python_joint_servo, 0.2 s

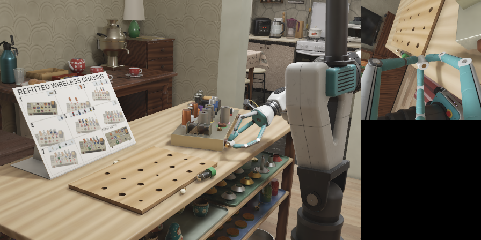R joints 55 89 -85 125 -28 34 -105, 397 -129 66, 15 89 -44, -7 -43 -90, 20, tips 0 -13 198, 16 8 199, -16 8 199. Torso joints 256. Base. Camera -410 1047 548, 64 -72 -28, -74 -67 3
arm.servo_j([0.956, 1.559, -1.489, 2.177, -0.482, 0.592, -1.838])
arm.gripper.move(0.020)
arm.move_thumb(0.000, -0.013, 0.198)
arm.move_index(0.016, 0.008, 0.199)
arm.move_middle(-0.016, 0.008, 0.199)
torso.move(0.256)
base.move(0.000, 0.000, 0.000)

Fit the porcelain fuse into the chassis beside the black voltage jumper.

arm.servo_j([0.985, 1.587, -1.453, 2.202, -0.517, 0.614, -1.759])
arm.gripper.move(0.005)
arm.move_thumb(0.000, -0.007, 0.196)
arm.move_index(0.002, 0.002, 0.195)
arm.move_middle(-0.001, 0.002, 0.194)
